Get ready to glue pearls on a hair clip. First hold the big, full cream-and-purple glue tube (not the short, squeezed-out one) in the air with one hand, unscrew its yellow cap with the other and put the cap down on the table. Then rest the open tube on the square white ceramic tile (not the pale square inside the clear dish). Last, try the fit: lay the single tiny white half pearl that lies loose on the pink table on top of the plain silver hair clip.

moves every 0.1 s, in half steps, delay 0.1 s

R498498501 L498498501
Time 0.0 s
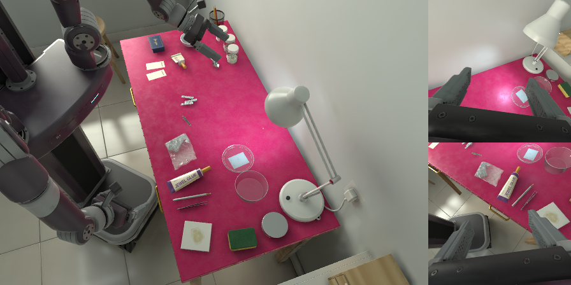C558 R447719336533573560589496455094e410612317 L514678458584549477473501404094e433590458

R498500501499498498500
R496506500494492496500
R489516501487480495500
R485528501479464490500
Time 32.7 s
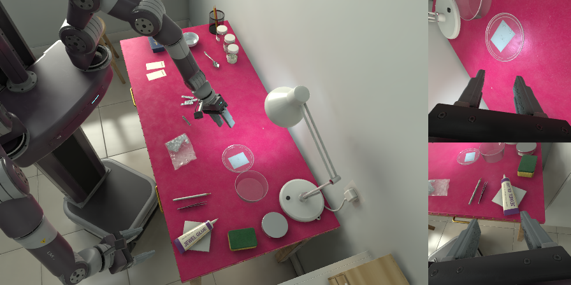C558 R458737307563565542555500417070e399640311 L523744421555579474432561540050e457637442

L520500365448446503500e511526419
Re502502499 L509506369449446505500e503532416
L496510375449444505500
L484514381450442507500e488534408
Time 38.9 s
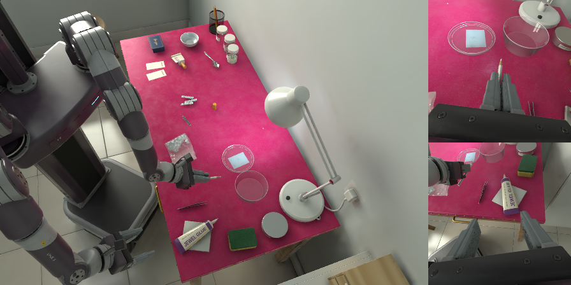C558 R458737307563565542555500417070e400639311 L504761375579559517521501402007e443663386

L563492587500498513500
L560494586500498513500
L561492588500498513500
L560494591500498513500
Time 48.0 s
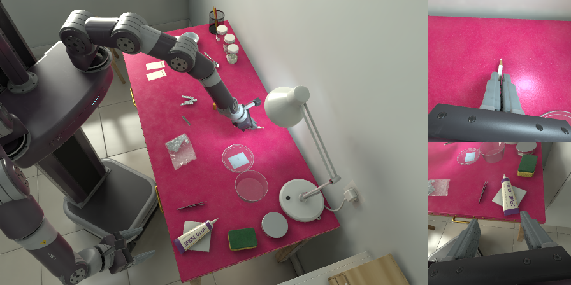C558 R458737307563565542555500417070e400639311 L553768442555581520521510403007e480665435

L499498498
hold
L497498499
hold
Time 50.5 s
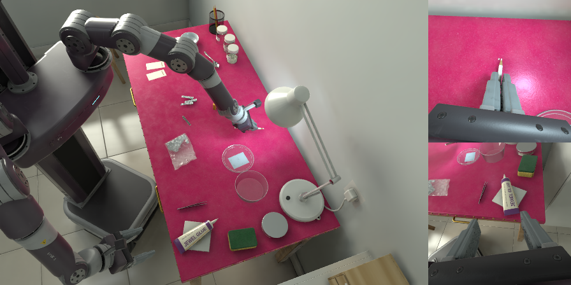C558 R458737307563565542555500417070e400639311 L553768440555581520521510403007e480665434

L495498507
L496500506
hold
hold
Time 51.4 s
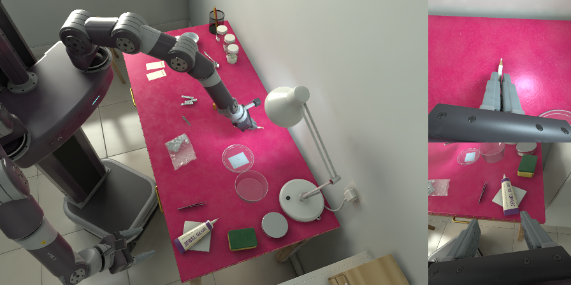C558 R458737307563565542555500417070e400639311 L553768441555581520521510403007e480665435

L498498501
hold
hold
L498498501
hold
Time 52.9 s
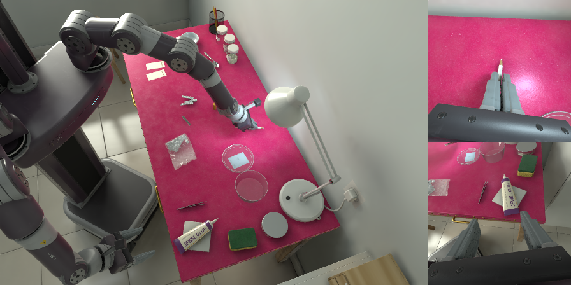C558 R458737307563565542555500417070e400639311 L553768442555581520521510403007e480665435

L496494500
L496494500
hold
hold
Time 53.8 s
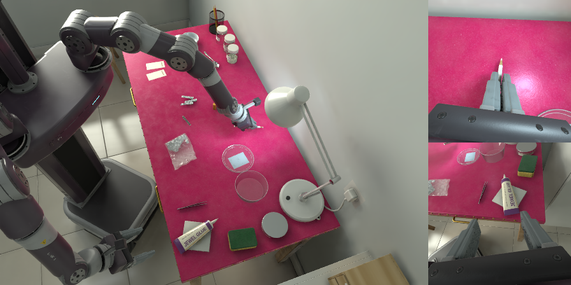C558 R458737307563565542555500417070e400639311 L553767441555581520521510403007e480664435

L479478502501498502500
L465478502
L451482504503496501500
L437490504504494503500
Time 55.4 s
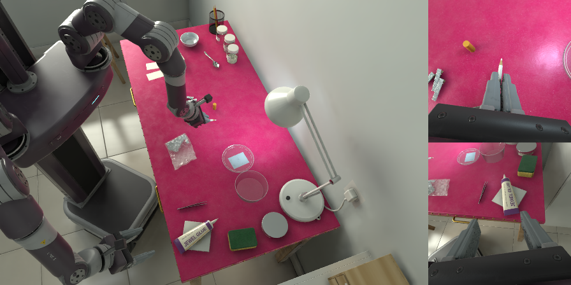C558 R458737307563565542555500417070e399640311 L502761443544582536534522408007e467645425

L424498504506494504500
L427498505506494504500
L427498505504494504500
L428498507505494506500
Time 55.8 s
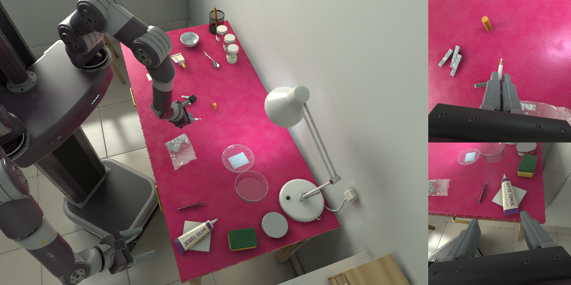C558 R458737307563565542555500417070e399640311 L484761443539582541537527411007e462644419

L440500505510498506500
L454502502513500509500
L470504502518506513500
L485504501521510514500
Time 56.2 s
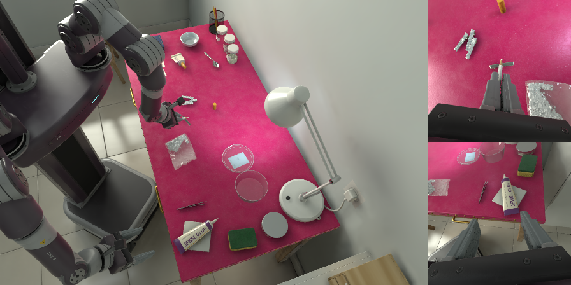C558 R458737307563565542555500417070e399640311 L472761443534581548536536414007e457646412

L491504500523512515500
L494504501523514515500
L494504501523514515500
L494504501522512514500
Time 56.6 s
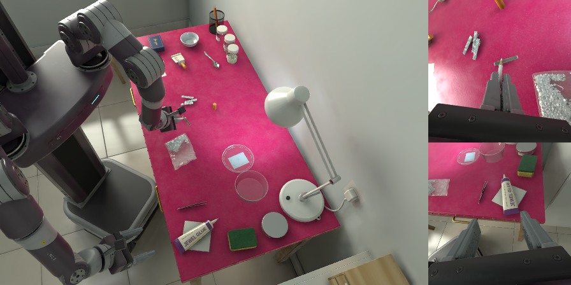C558 R458737307563565542555500417070e399640311 L470762443530576558524552418007e458650405

L496504500522512514500
L496504500520512513500
L496502500513508509500
L498500501507504505500
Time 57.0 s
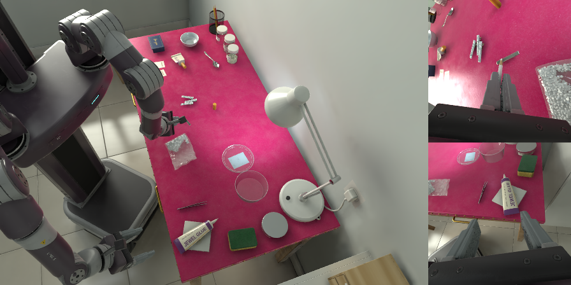C558 R458737307563565542555500417070e399640311 L469764443528568568509568428007e457655399

L498500501504502503500
hold
hold
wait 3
L502500504
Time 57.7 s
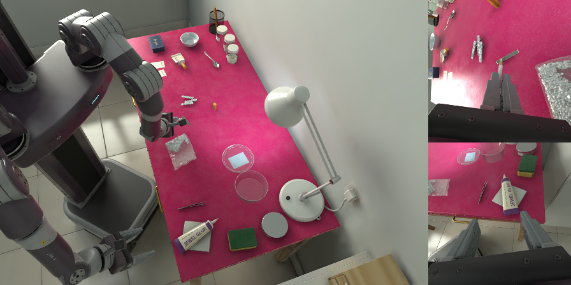C558 R458737307563565542555500417070e399640311 L469764442528567569507570429007e456656398

hold
hold
hold
L503504501
L506508499
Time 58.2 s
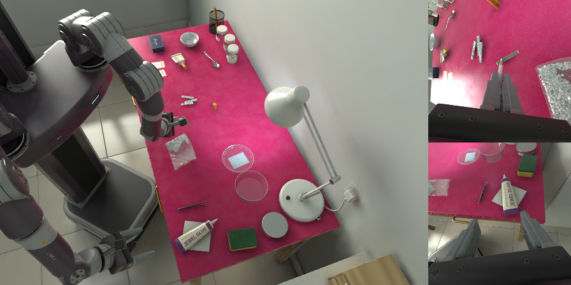C558 R458737307563565542555500417070e399640311 L469764443528567569507570429007e457656398

L508508498
L508508498
hold
hold
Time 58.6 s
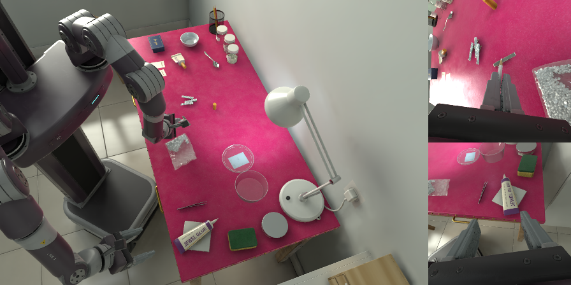C558 R458737307563565542555500417070e399640311 L471766442528567569507570429007e457658398

hold
L498502501
L500504500
L500504500
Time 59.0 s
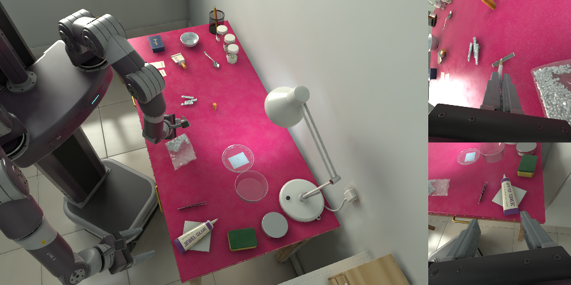C558 R458737307563565542555500417070e399640311 L471766442528567569507570429007e457659398

L498504501
L498502501
L500502500
L502500499
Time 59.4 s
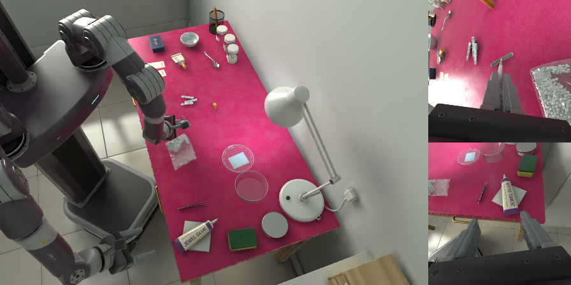C558 R458737307563565542555500417070e399640311 L471767442528567569507570429007e457660398

L504500498
L504498498
L501494497
L496490496
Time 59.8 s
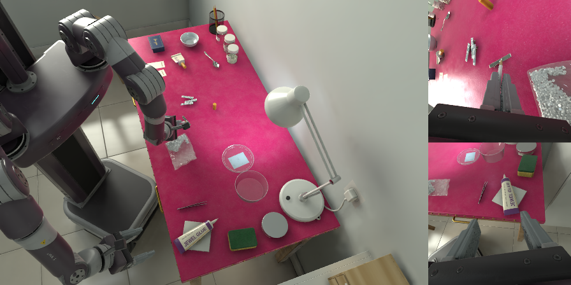C558 R458737307563565542555500417070e399640311 L472767441528567569507570429007e457660398

L491488495
L488488495
L487490495
hold
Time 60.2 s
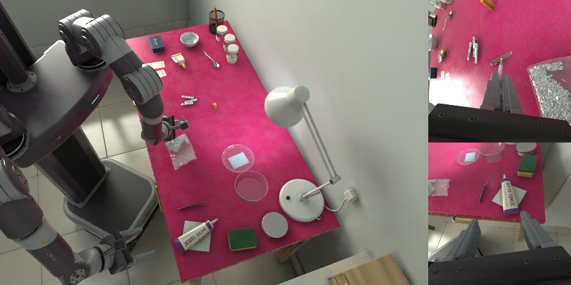C558 R458737307563565542555500417070e399640311 L470765439528567569507570429007e456658397

hold
hold
L496492500
L491486495
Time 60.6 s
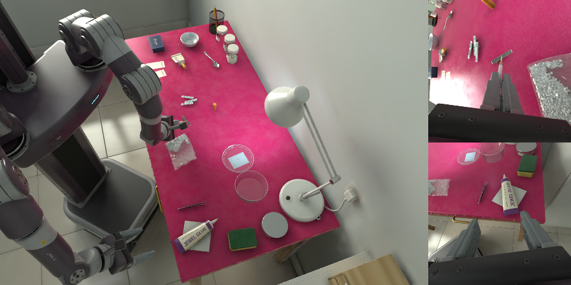C558 R458737307563565542555500417070e399640311 L470765439528567569507570429007e455657396

L488480486498500496500
L492478475495502494500
L504482458490502489500
L516492443486502485500
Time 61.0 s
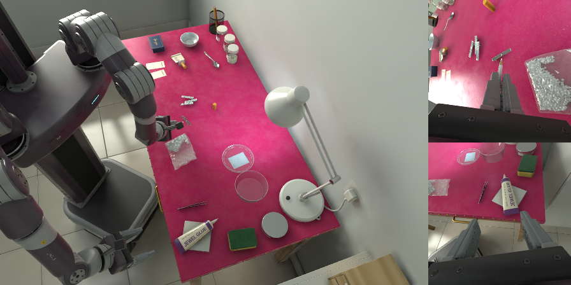C558 R458737307563565542555500417070e399640311 L468760434531568567509568427007e452653393

L523498433482504482500
L527500429479506479500
L529500428478506478500
L529500428479504479500
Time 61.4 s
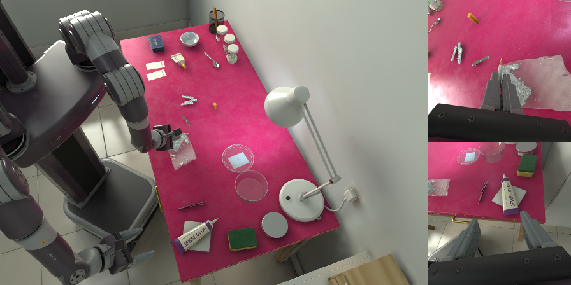C558 R458737307563565542555500417070e399640311 L473760421541570558515558420007e446650389

L527500429479504479500
L527500429478506478500
L527498429480506478500
L527498429480504478500
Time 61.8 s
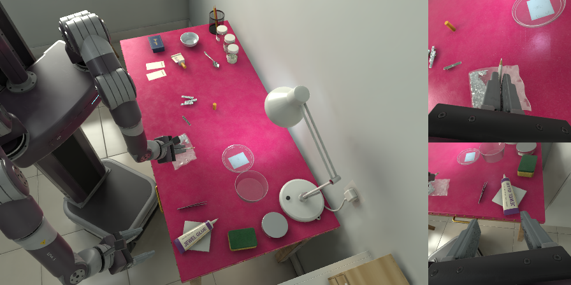C558 R458737307563565542555500417070e399640311 L479760405555571545520541411007e441651386

L527498429478504478500
L528498426478506478500
L528498426479506479500
L527496429479506479500
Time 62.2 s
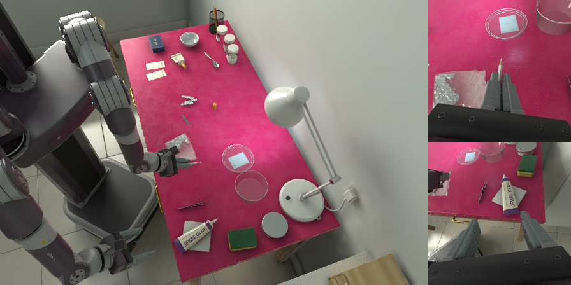C558 R458737307563565542555500417070e399640311 L486760386569566532523522405007e438654383

L526500431480506478500
L525506434482506482500
L520516441487504487500
L516526447490504489500
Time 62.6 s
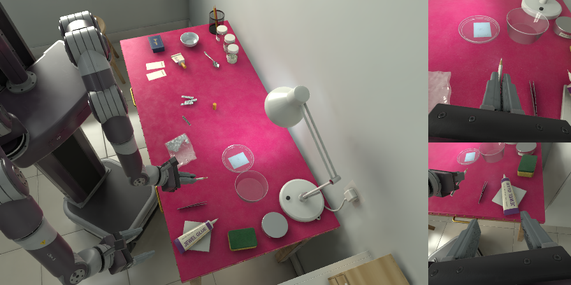C558 R458737307563565542555500417070e399640311 L492761371578559521522506403007e435661381

L511532459492504493500
L508532471494502496500
L504532485
L500528496
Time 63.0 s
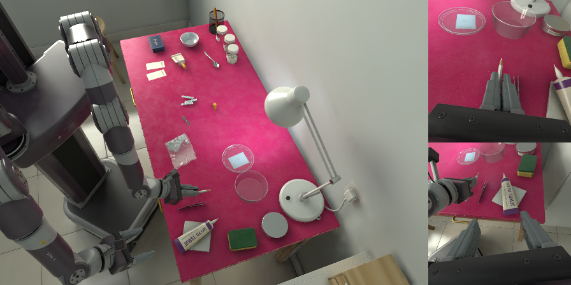C558 R458737307563565542555500417070e399640311 L495767363581556518521501402007e433672380

L501522502
L499516503
L499510503
hold
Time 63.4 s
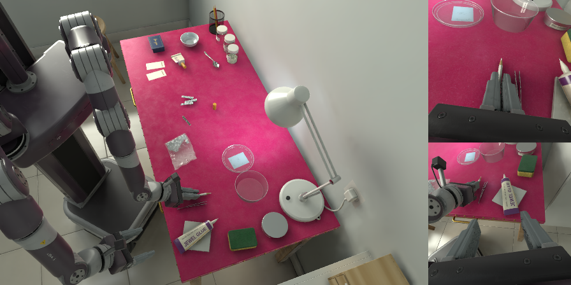C558 R458737307563565542555500417070e399640311 L495772362581556517521500402007e433678381

L499500503
hold
hold
L499498503500500500519
hold
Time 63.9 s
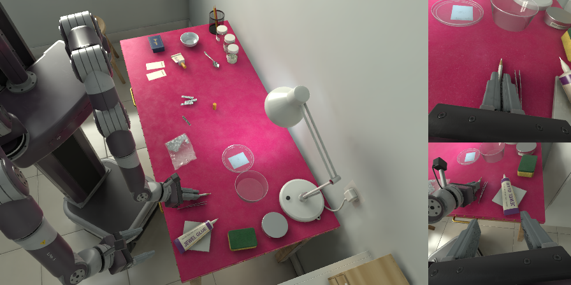C558 R458737307563565542555500417070e399640311 L495773362581556517521500402007e433679381

hold
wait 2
L499492503
L499482503
L497470504
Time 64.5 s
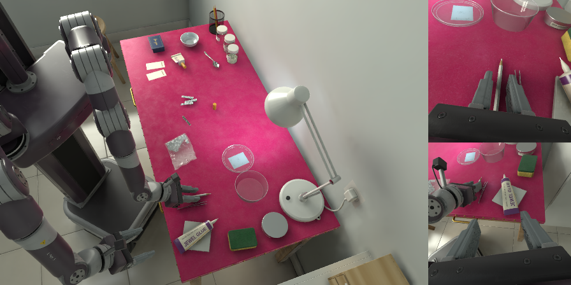C558 R458737307563565542555500417070e399640311 L495772362581556517521500402026e433679381

L495458507
L487448518
L475444530
L460444545
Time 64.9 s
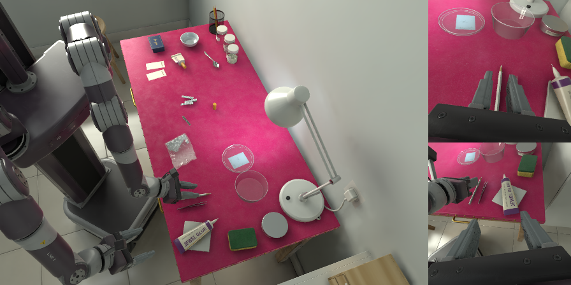C558 R458737307563565542555500417070e399640311 L493764364581556517520500402026e433669380

L450446556
L445446561
L444448563
L448452557
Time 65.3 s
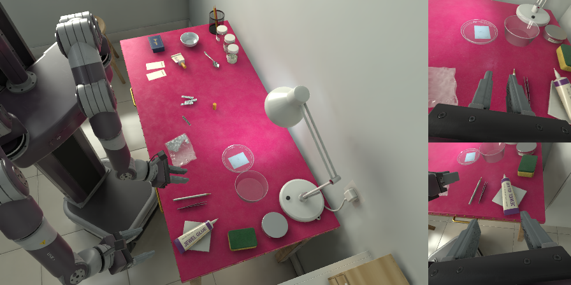C558 R458737307563565542555500417070e399640311 L485754372581556516520500402026e428653381

L454458552
L466470539e469478545
L479482526e479490530
L492490515
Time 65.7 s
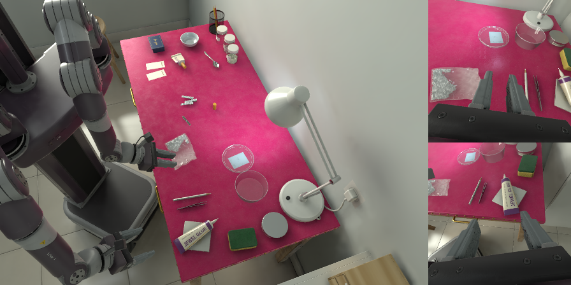C558 R458737307563565542555500417070e399640311 L474744383581556516520500402026e420644389

L498496505
hold
hold
hold
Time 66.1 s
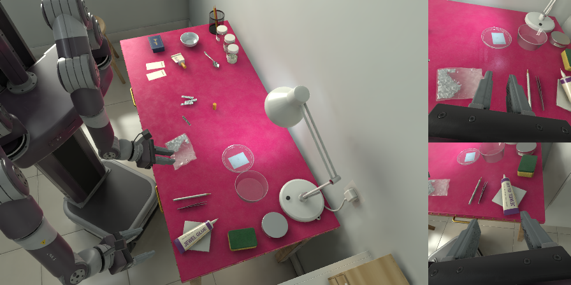C558 R458737307563565542555500417070e399640311 L472743385581556517520500402026e419643391

hold
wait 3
L499498503499500498500
hold
hold
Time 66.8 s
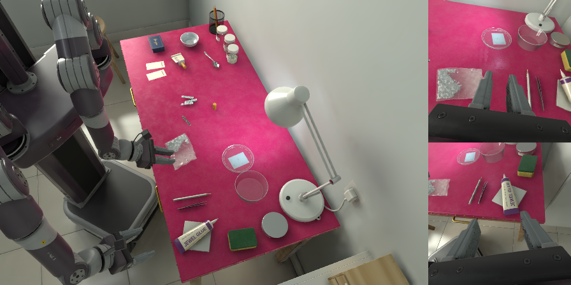C558 R458737307563565542555500417070e399640311 L472743385581555517521500402026e419644391

hold
hold
hold
hold
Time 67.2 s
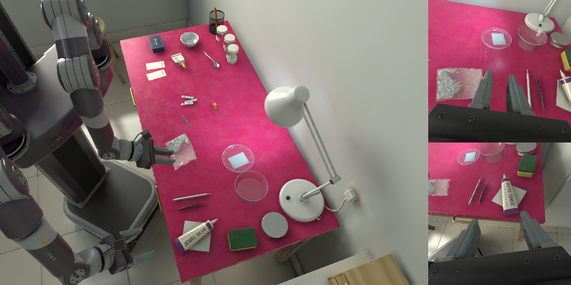C558 R458737307563565542555500417070e399640311 L472743385582555517520500402026e419644391

done
